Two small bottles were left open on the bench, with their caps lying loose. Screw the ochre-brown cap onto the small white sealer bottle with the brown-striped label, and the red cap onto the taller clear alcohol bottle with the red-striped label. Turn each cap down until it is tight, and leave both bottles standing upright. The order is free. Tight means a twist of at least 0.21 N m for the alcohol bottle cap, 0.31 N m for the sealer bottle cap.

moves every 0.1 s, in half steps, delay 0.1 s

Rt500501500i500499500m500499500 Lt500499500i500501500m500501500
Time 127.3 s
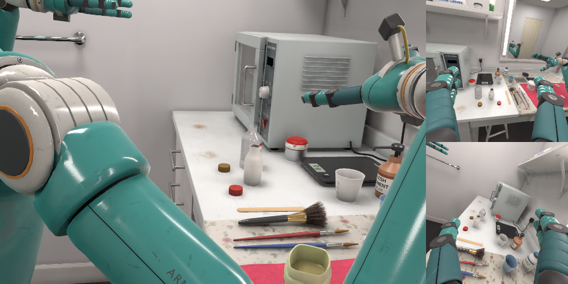C517 R555514401488507599590459514126t500425646i512574647m488574647e524570319 L452493477600507501502496400126t500575645i512426647m488426647e361553498

R495504511496500493500t500509500i500491500m500491500 L504508499489498501500t500491500i500509500m500509500
R489510528489498482500t500512500i500488500m500488500 L511518499474498505500t500488500i500512500m500512500
R481516551481496471500t500511500i500489500m500489500 L517530499453496509500t500489500i500511500m500511500
R473522569474494461500t500508499i500490499m500490499 L524542497436492512500t500492500i500511500m500511500
R467526582469488451500t500506500i500489500m500489500 L530552497425486515500t500493500i500511500m500511500
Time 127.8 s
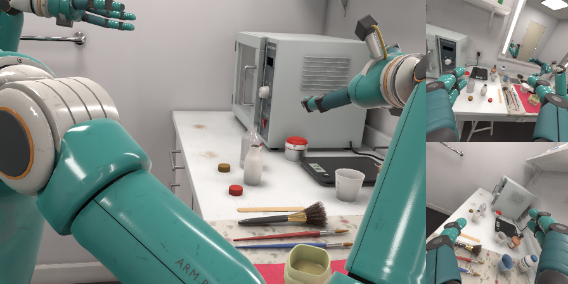C517 R552517409488519598582446520106t500438646i512561647m488561647e526567319 L455498477599512502505470405106t500562646i512439647m488439647e363554498

R464528592466484448500t500506500i500489500m500489500 L533556495418484515500t500494500i500511500m500511500
R461528595466480448500t500506500i500488500m500488500 L535556496414480516500t500494500i500509500m500509500e546532487
R460530597466476448500t500507500i500489500m500489500 L534558498412478515500t500494500i500504500m500504500e552534480
R463528589468476453500t500508500i500489500m500489500 L530554497421478514500t500493500i500503500m500503500
R468526578470476460500t500509500i500495500m500495500e537412557 L528548496431478513500t500499500i500504500m500504500
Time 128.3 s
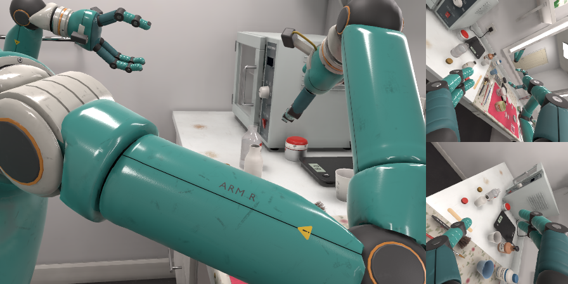C517 R541527433489553584543426552079t500447646i512544647m488544647e539547326 L464514476596526503525414456084t500553646i512452647m488452647e374562494

R470524570473476465500t500509500i500495500m500495500e530430574 L526542497436478512500i500502500m500502500
R475522570474474469500t500509500i500496500m500496500e524456593 L526542497438476511500t500497500
R472522571473472471500t500508500e517488616 L526544497438474511500t500487499i500509499m500509499
R469524576471470470500t500506499i500492499m500492499e508498632 L526546497436472510500t500496500i500499500m500499500
R463530587468464467500t500503500i500499500m500499500e498484646 L528552496429468512500
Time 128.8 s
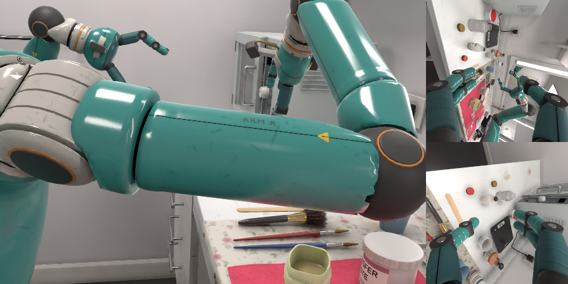C517 R533534452491576565503436576059t500461646i512537647m488537647e547531349 L471527475592538505537409519070t500545646i512458646m488458646e384569488

R461532595466458469500e485470648 L532554497423462512500t500504500
R459532596463454470500 L535556496423458512500e542530456
R459532596462452472500 L535558496423456512500e523518471
R459534596463450476500 L533558495423454512500e510508486
R460536592464452481500 L530554497432454511500e513508485
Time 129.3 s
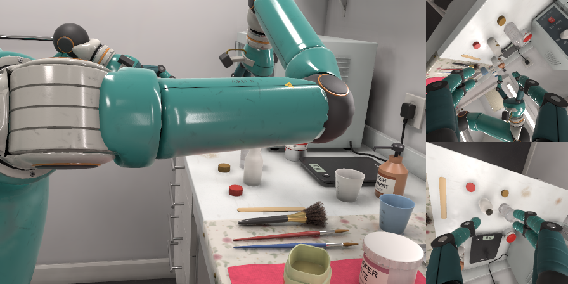C517 R523543477495595532454470584056t500462646i512536647m488536647e540524389 L480543474585552506523452584077t500548646i512453647m488453647e394578478

R466538578469458486500e420456607 L524540497448464507500e509504492
R470542566471462491500e416456592 L520532498460472507500e506502495
R476548558477468493500e413474582 L515524498467476505500e502496501
R479568550482476497500e415502568 L513522498472478504500e501496502
R484586539488484498500 L510518501478484504500
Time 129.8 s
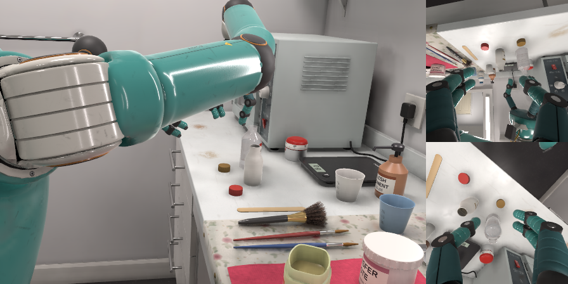C517 R515555495500600503425497566056t500462646i512536647m488536647e516514418 L486553474580560507496493600077t500548646i512453647m488453647e396579476

R492584525496492499500 L506508500489492503500
R499568510
R501552502 L501500498
R502534501
R500518500
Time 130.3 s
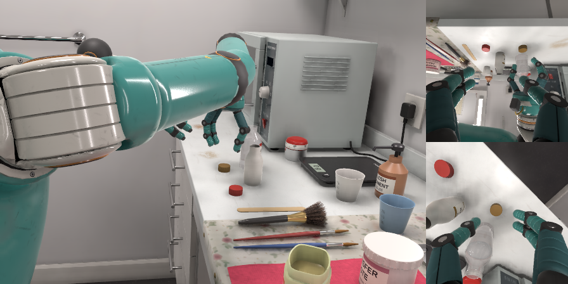C517 R514573499500600500421500562056t500462646i512536647m488536647e507521425 L487554474578562507490500600077t500548646i512453647m488453647e397579476

R500506500
hold
hold
hold
R502516501t500505500i500495500m500495500
R504534499
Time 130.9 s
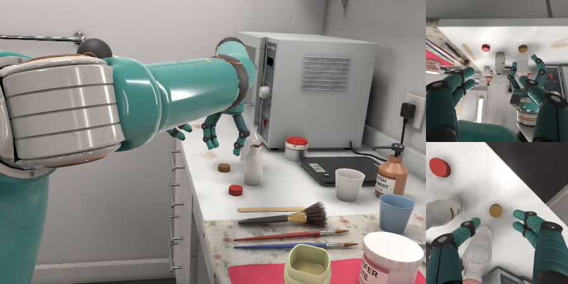C517 R514575499500600500421500562056t500463646i512536647m488536647e507523425 L487554474578562507491500600077t500548646i512453647m488453647e397579476

R504544499t500505500i500495500m500495500
R502542501t500504499i500497499m500497499
R500534500t500512497i500491498m500491498
R500526500t500505499i500497499m500497499
R500518500t500498501i500501501m500501501
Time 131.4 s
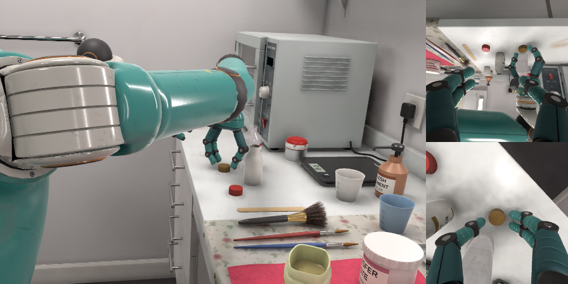C517 R514585499500600500421500562036t500474644i512527646m488527646e507528425 L487554474578562507491500600077t500548646i512453647m488453647e397579476

R500512500
hold
Ri500501500m500501500
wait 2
R500502500t500509500i500491500m500491500
R500504500t500513500i500488500m500488500
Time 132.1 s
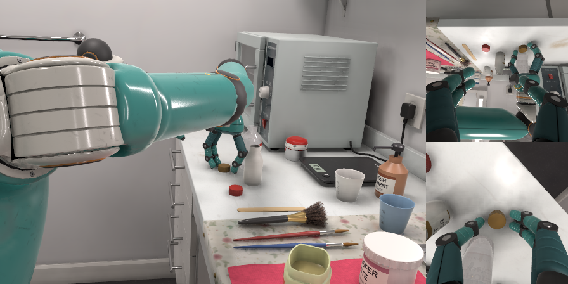C517 R514587499500600500421500562042t500470646i512529647m488529647e507529425 L487554474578562507491500600077t500548646i512453647m488453647e397579476

Rt500513500i500488500m500488500
Rt500507498i500495499m500495499
Rt500519492i500486495m500487495
Rt500530484i500477489m500479490
Rt500531483i500475489m500476490
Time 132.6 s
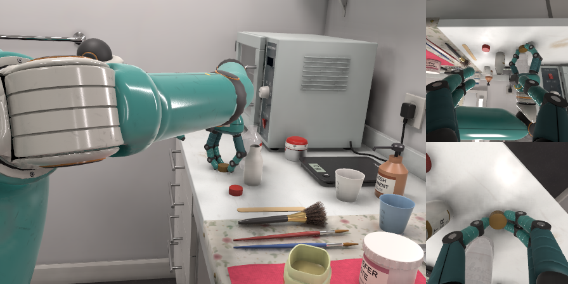C517 R514587499500600500421500562022t500480645i512520646m488518646e507529425 L487555474578562507491500600077t500548646i512453647m488453647e397579476

R500500500t500531483i500474488m500476489
R500490500i500474489
R500476500t500530484
R500458500
R500446500
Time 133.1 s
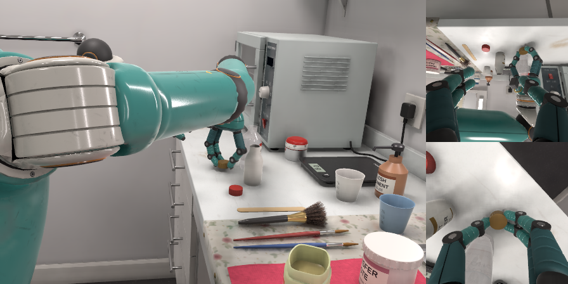C517 R514584499500600500421500562020t500481644i512519646m488518646e507528425 L487554474578562507491500600077t500548646i512453647m488453647e397579476

R500438500500494500500
R500434500500482500500
R501440498500460500500
R503450497500440500500 L502502501
R506456495500432500500e501468498 L514508502
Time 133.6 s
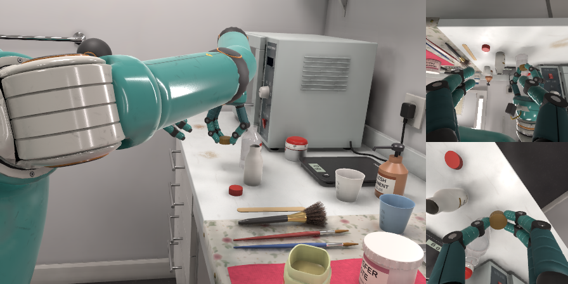C517 R514568499500600500410500543020t500481644i512519646m488518646e507520425 L487554474578562507491500600077t500548646i512453647m488453647e397579476

R507456492500430500500 L530516505
R510458486500428500500 L548526508
R514462481499428502500 L562532510
R520466477500430500500 L570536511
R523474473500430500500 L571538513
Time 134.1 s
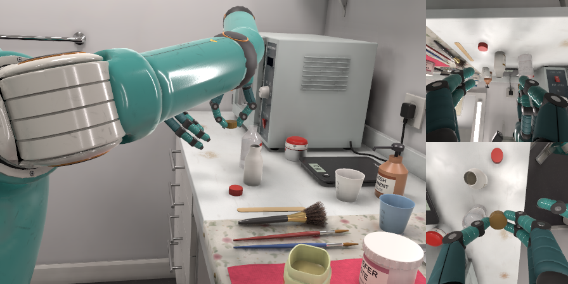C517 R517556496500600500402500478020t500481644i512519646m488518646e510513423 L499561476578562507491500600077t500548646i512453647m488453647e400579474

R526482470500428500500 L566534511
R527488466500428500500 L555528510
R527494464499430502500e540494466 L540522506
R529498465499432502500e536498463 L528514504
R525500472500440500500 L516508503
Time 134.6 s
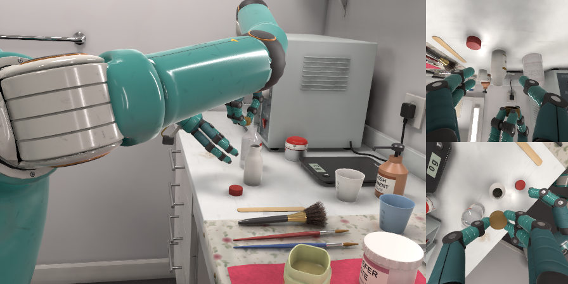C517 R525553487500600500437500422020t500481644i512519646m488518646e520512415 L514569479578562507491500600077t500548646i512453647m488453647e407577471

R520502477500450500500
R517506478500466500500
R514502481500480500500
R507502490
R503500497
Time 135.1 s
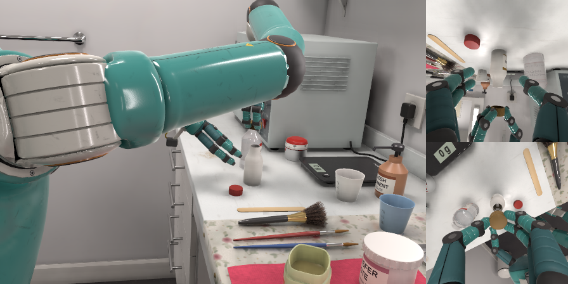C517 R530553481500600500467500405020t500481644i512519646m488518646e526513409 L515569479578562507491500600077t500548646i512453647m488453647e408576470

R500500500500500500500
hold
hold
L514510502t500495500i500505500m500505500
L530522505
L540530506
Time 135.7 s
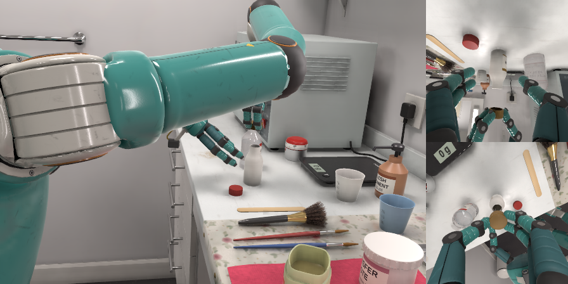C517 R530553481500600500468500405020t500481644i512519646m488518646e527513408 L517571480578562507490500600073t500546646i512455647m488455647e409576470

L544534507t500496500i500505500m500505500
L543532504t500499500i500501500m500501500
L536528505t500491499i500507499m500507499
L529522502t500497500i500502500m500502500
L520516502t500490499i500508499m500508499
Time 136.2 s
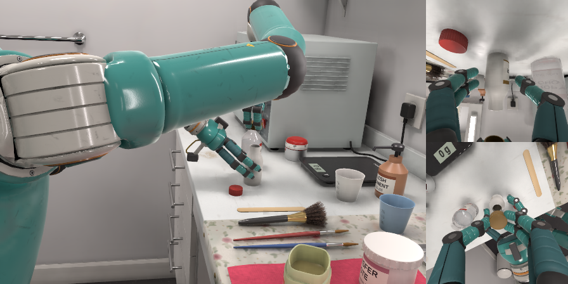C517 R530553481500600500467500405020t500481644i512519646m488518646e527513408 L528579481578562507490501600059t500538645i512462646m488462646e414574467

L510508501t500502500i500499500m500499500
hold
hold
hold
Rt500530485i500473488 L500502500t500496500i500504500m500504500
Lt500495500i500505500m500505500
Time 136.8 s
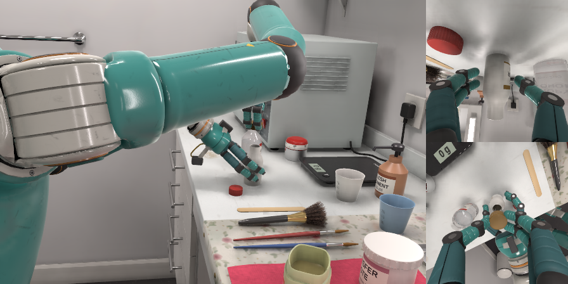C517 R530553481500600500467500405020t500481644i512519646m488518646e527513408 L530581481578562507490500600060t500539645i512462646m488462646e416573466

Lt500495500i500505500m500505500
Lt500495500i500505500m500505500
Lt500495500i500505500m500505500
Lt500495500i500505500m500505500
Lt500495500i500505500m500505500
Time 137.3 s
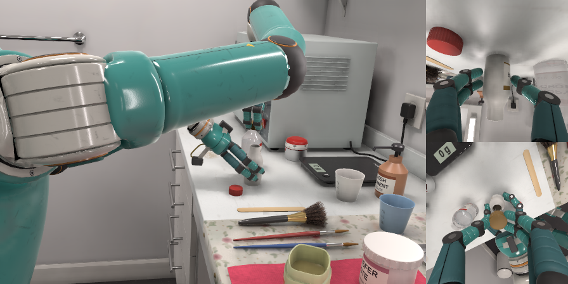C517 R530553481500600500467500405020t500481644i512519646m488518646e527513408 L530581481578562507490500600046t500532645i512469646m488469646e416574466

Lt500495500i500505500m500505500
L500502500t500500501i500499500m500505500
L502502501t500501500i500499500m500505500
L502504499t500492498i500506499m500504499
L502504499t500478493i500516496m500513496
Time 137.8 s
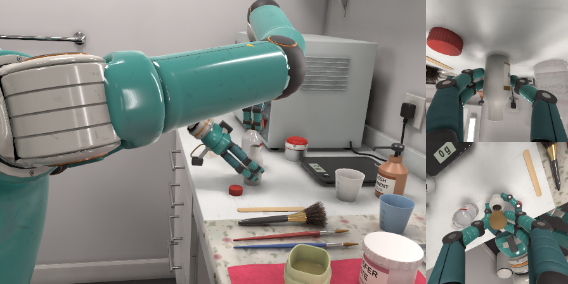C517 R530553481500600500467500405020t500481644i512519646m488518646e527513408 L530581481578562507490500600040t500529646i512471647m488474647e416574466

L502502501t500473490i500520494m500517494
Lt500474490i500520494m500518494
Lt500473489i500522493m500519493
L500502500
hold
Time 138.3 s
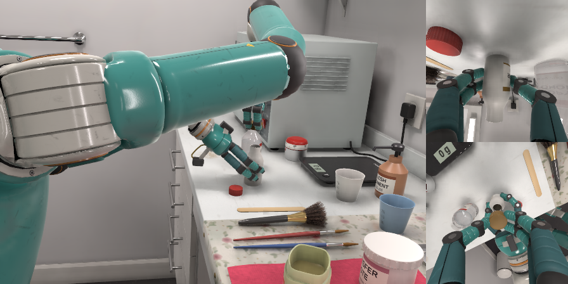C517 R530553481500600500467500405020t500481644i512519646m488518646e527513408 L530581481578562507490501600035t500526645i512473646m488475646e416573466

hold
R502512499 Lt500472488i500523493m500521493
R505526497 Lt500469486i500525492m500523492
R505534497 Lt500468485i500527491m500524491
R504532499
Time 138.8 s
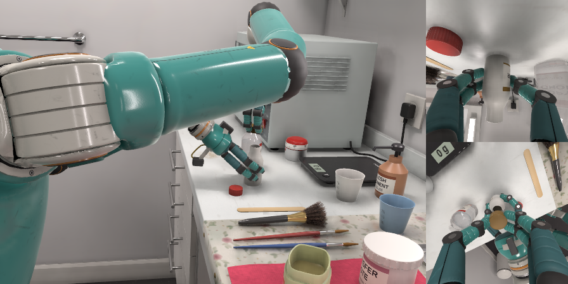C517 R530556480500600500468500405020t500481644i512519646m488518646e527515408 L530581481578562507490501600035t500526645i512473646m488476646e416573466

R502526499
R500518500
R500510500
hold
hold
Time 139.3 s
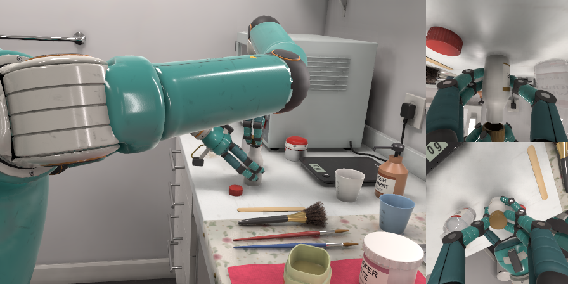C517 R530562480500600500468500405020t500481644i512519646m488518646e528519407 L530581481578562507490501600034t500526645i512473646m488475646e416573466

hold
hold
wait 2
R500502500
R500504500
R502506501
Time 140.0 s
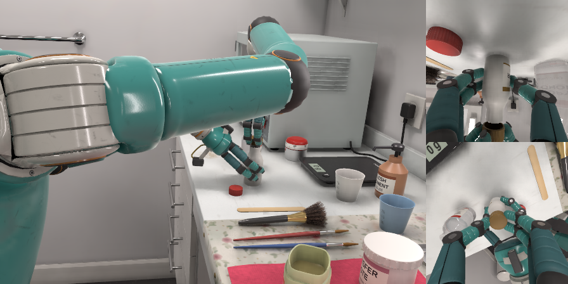C517 R530562480500600500468500405020t500481644i512519646m488518646e528519407 L530581481578562507490501600034t500526645i512473646m488475646e416573466

R502508501
R500508500
R498508499
R500506500
R500504500
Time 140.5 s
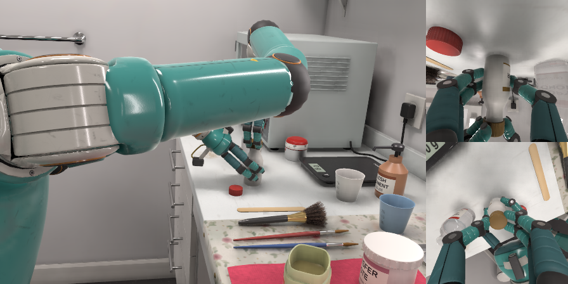C517 R530564480500600500468500405020t500481644i512519646m488518646e529520407 L530581481578562507490501600034t500526645i512473646m488475646e416573466

hold
R499502502
hold
hold
R500502500
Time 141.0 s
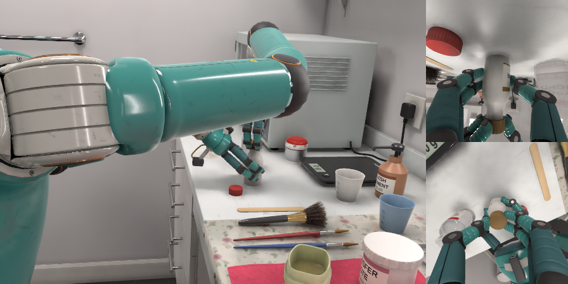C517 R530565480500600500468500405020t500481644i512519646m488518646e528520407 L530581481578562507490501600034t500526645i512473646m488475646e416573466

R500506500
R500508500
R500508500500504500500
R502504501500522500500
R502502501500546500500
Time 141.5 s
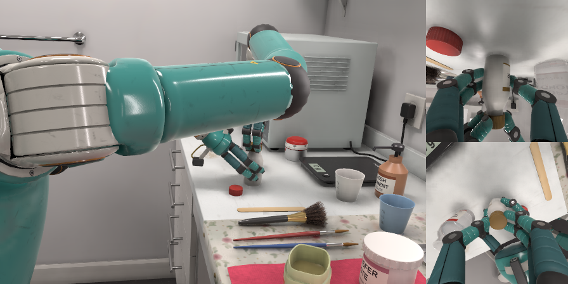C517 R530566480500600500465500406020t500481645i512519646m488518646e529521407 L530581481578562507490501600034t500526645i512473646m488475646e416573466

R502502499500576500500e503498497
R502502499500598500500
R502502499500608500500
R502502499500610500500
R501502498500608500500
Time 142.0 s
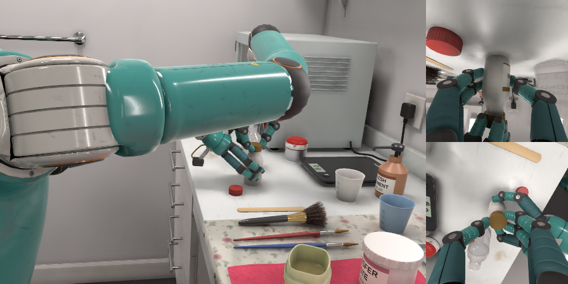C517 R531566480500600500408500462020t500481645i512519646m488518646e529521407 L530581481578562507491500600034t500525645i512473646m488475646e416574466

R501502498498608499500e501502498
R501502498498608499500
R501502498499608498500
R499502498501610498500
R499502498500610500500e503502497
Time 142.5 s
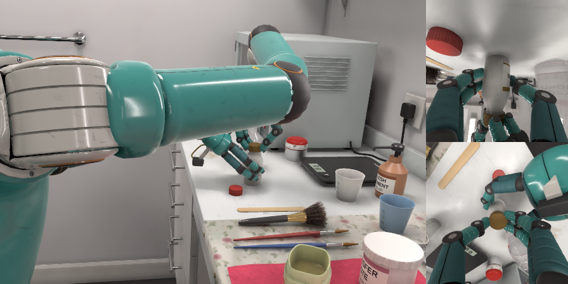C517 R531567480500600500419500559020t500481645i512519646m488518646e529523406 L530581481578562507491501600034t500525645i512473646m488475646e416574466

R501502498500610500500
R500502500498610499500
R498502499498610499500
R498502499500610500500
R498502499500608500500e499502502
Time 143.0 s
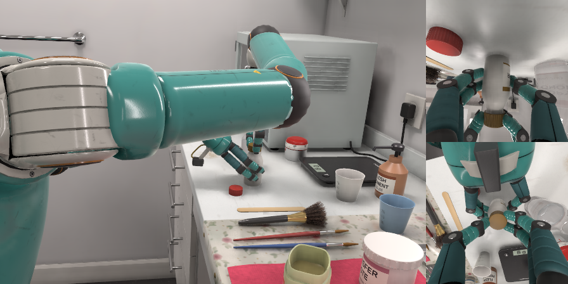C517 R530567479500600500509500600020t500481645i512519646m488518645e529524406 L530581481578562507491501600034t500525645i512473646m488476646e416574466

R498502501498608501500
R498502501498610501500
R498502501498610499500
R498502501500608500500
R499502502500606500500e499502502
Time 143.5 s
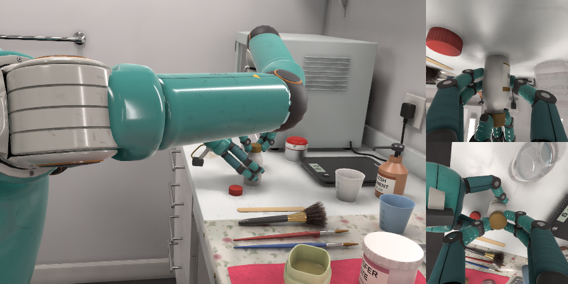C517 R530567479500600500590500544020t500481645i512519646m488518645e528526407 L530581481578562507491501600034t500526645i512473646m488476646e416574466

R499502502500596500500
R499502502500584500500
R499502502499568502500
R501502502499556502500
R501502502500544500500
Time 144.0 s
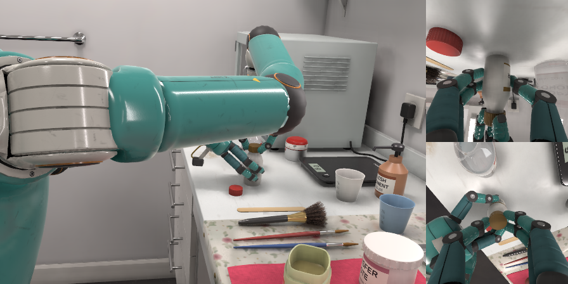C517 R530567480500600500595500469020t500481645i512518646m488518645e528527407 L530581481578562507491501600034t500526645i512473646m488476646e416574466

R500502500500532500500
R500502500500520500500
R502502501
hold
hold
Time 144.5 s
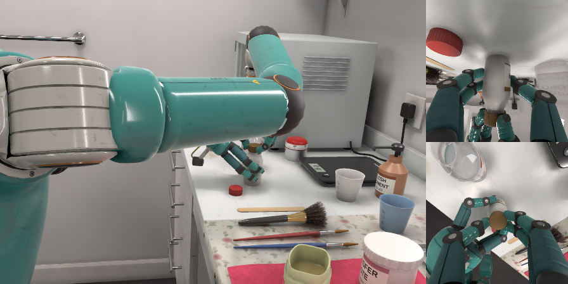C517 R530567480500600500587500451020t500481645i512518646m488518645e528528407 L530581481578562506492501600034t500526645i512473646m488476646e416573467

Rt500516494i500486495m500488496 Lt500483495i500514497m500512497
R502500501t500499500i500499500m500499500 L500498500t500501500i500501500m500501500
Rt500499500i500501500m500501500 Lt500501500i500499500m500499500
R502500501t500498500i500503500m500503500 Lt500502499i500497500m500496500
Rt500498500i500504500m500504500 Lt500503499i500496500m500495500
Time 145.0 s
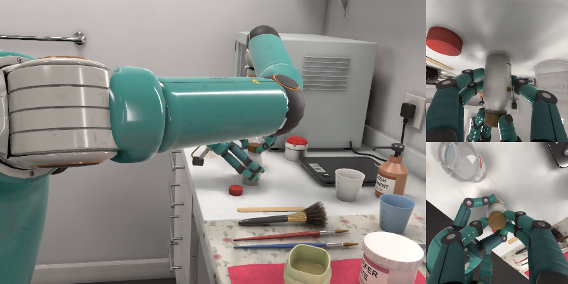C517 R530567480500600500587500451024t500478645i512519646m488519646e528528408 L530581481578562507491500600037t500528645i512472646m488476646e416573467

R500498500t500493500i500509500m500509500 Lt500508500i500492500m500490500
R498484499500496500500t500485500i500515501m500515501e504476501 Lt500517500i500485500m500483500
R498468499500486500500t500488500e504462499 L498498499t500521501i500479501m500477501
R499466498500460500500i500508500e502468499 L485488500i500485500
R495472494500430500500m500504500e503476497 L468478501m500490500
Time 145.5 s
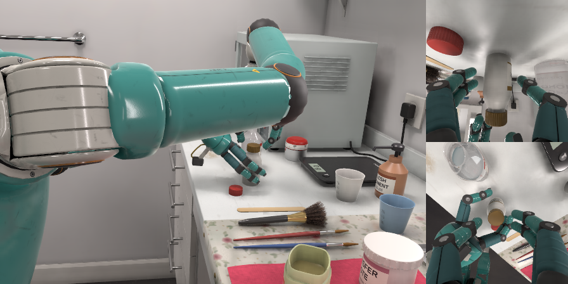C517 R530562480500600500591500458052t500464645i512534647m488533647e528523407 L530581481578562507490500600076t500547646i512453647m488455647e416574466

R492474493500410500500e507470492 L453464505
R491474489499402502500e508474488 L442450512500498500500i500499500
R490478484499400502500e510478488 L439444528500494500500
R486482483500398500500e512476481 L444440546500490500500
R485486479500400500500e515482479 L458446565500488500500
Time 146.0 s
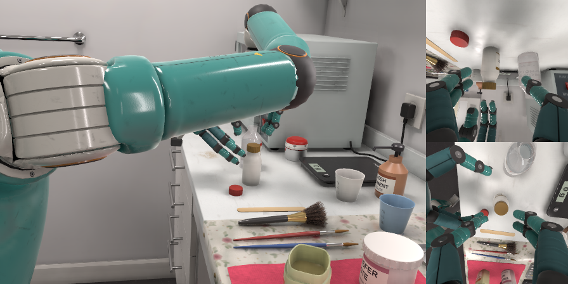C517 R528556477500600500591500542056t500463645i512536646m488536647e530517405 L516569485578561510487500599086t500552646i512449646m488449647e409575471

R482488478499400502500e513492479 L473456575500490500500
R482496478499400502500e512500481 L496480568499490502500
R484498478500400500500e513488479 L519498556502492501500
R484508476500398500500e513488477 L528518533500494500500
R485510479500398500500e513500479 L527518514500494500500
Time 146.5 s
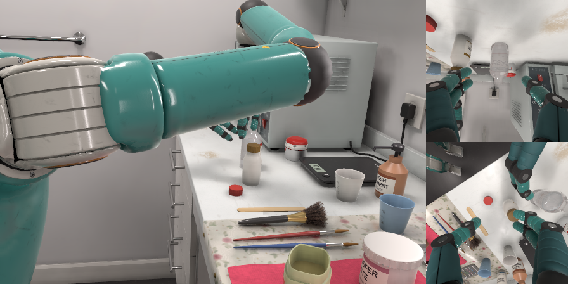C517 R523555470501600500519500598056t500463645i512536646m488536647e534513399 L513562502577562517479500598086t500552646i512449646m488449647e408569478

R487518481499400502500e510512486 L516512503
R490524484499400502500e508512486
R493524489500398500500 L500498500
R494526492500400500500
R496532493500400500500
